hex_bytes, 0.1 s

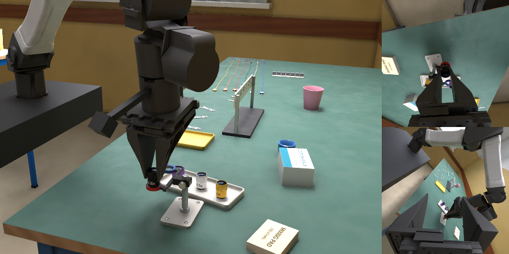R -269 124 466, 33 16 93, 71 -69 -13, 75. L -52 275 541, 6 99 16, -92 0 39, 19. Camera 360, 1 35 94, 100 -2 0

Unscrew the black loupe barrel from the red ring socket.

8008008008008008000008007FC7F98008008009A8
